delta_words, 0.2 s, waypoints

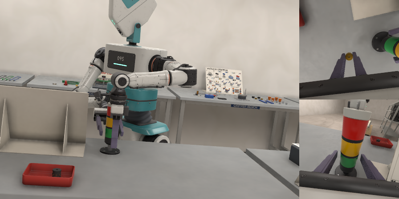R -122 425 1598, 25 34 -91, -96 0 -27, 80. L -97 433 1453, 0 100 0, -6 0 100, 25. Base. Camera 514, 2 16 99, 99 -11 0

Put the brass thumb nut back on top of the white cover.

R left 15 up 21 away 56 tipaway 0 L left 2 up 92 away 10 ccw 38 close 23 B500500500
